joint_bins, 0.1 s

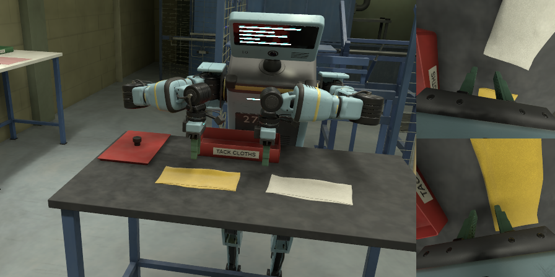R joints 120 52 -76 118 93 -101 -23, 456 -232 62, 1 0 -100, 100 -1 1, 38. L joints 128 15 -87 100 -83 94 -5, 458 8 64, 0 0 -100, 100 0 0, 35. Torso joints 331. Base. Camera 1711 5 578, -93 -14 -34, -17 99 4

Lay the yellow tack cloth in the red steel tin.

126 139 130 126 128 128 114 91 128 115 128 116 128 128 130 82 128 128 128 128
